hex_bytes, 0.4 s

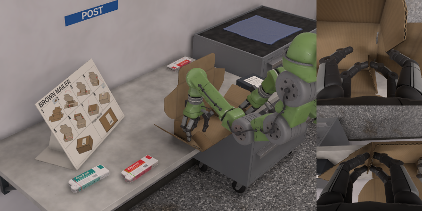R 371 1083 1764, -38 84 38, -71 0 -71, 4, tips 18 -6 147, 18 14 147, -18 6 146, -18 -12 146. L 146 1113 1652, -1 100 1, -70 0 -71, 76, tips 18 46 147, 18 -46 146, -18 -6 139, -18 8 139. Base. Camera 1161, 0 51 86, 100 0 0

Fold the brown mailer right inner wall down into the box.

73084D8B67F8B80806FFC80088B7BA80072F79880073D7958008CF79A800800800800800800652800800800800800800800800800800800800800800800
